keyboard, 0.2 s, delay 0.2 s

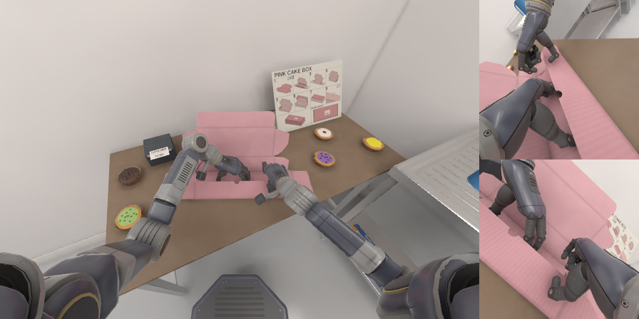R 107 592 393, -9 94 33, -22 -34 91, 24, tips 17 21 105, 16 76 107, 6 43 74, -10 40 66, -21 39 60. L -29 616 400, 3 100 2, -100 3 2, 96, tips 14 11 122, 21 -106 124, 2 -107 125, -13 -106 122, -28 -104 103. Base. Head 0 50. Camera 630, 0 77 64, 100 0 0

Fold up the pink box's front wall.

R> r15 s15 z4 thumb 0 -1 1 L> f1 w1 x8 thumb 2 0 0
